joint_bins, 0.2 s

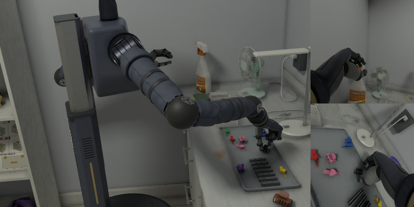R joints 29 71 -48 100 65 -40 8, 515 -373 35, 0 0 -100, 94 33 0, 17, tips 15 24 124, 15 70 125, 6 43 74, -10 40 66, -22 39 60. L joints -50 20 8 137 24 27 27, 354 242 231, 89 -43 -13, -32 -40 -86, 15, tips 15 -32 124, 21 -62 125, 4 -62 125, -13 -62 121, -28 -64 109. Torso joints 660. Base. Camera -164 -1438 753, 23 89 -39, 96 -28 -8

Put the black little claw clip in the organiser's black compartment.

128 128 128 128 127 128 129 46 128 128 128 128 128 128 128 128 128 128 128 128 128 128 128 128 128 128 128 128 128 128 39 128 128 128 128 128 128 128 128 128 128 128 128 128 128 128 128 128 128 128
